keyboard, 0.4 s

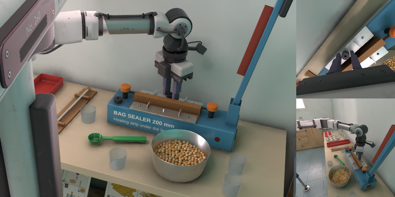R 108 613 1038, 2 100 7, 62 4 -78, 28. Base. Camera 710, 3 52 85, 100 -7 0

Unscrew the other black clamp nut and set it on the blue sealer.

> i1 e45 j4
